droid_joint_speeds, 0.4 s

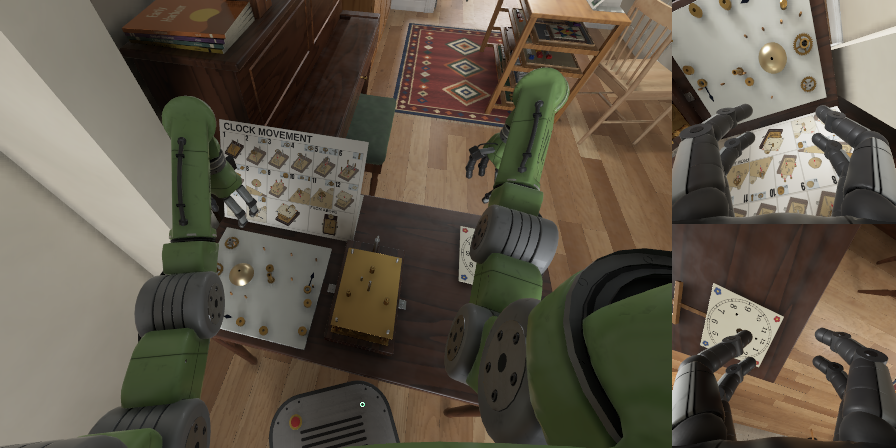R joints 35 22 62 28 58 -145 23, 521 -500 204, 0 0 -100, 100 0 0, 69, tips 18 -43 146, 18 43 147, -18 43 147, -18 -43 147. L joints -7 14 61 43 71 -161 -57, 579 135 203, 0 0 -100, 71 70 0, 70, tips 19 43 147, 18 -43 147, -18 -43 147, -18 43 147. Torso joints 714. Base. Camera 106 -17 769, 55 -12 -82, -21 -98 0

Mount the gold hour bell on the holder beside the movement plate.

[0.00, 0.01, -0.04, 0.04, 0.03, -0.04, 0.03, 0.45, 0.000, 0.000, 0.000, 0.000, 0.000, 0.000, 0.000, 0.000, 0.000, 0.000, 0.000, 0.000, -0.09, -0.26, 0.01, 0.10, -0.40, 0.45, -0.10, 0.62, 0.000, -0.031, 0.000, 0.000, 0.031, -0.002, 0.000, 0.030, 0.000, 0.000, -0.030, 0.000, -0.002, 0.000, 0.000, 0.000]
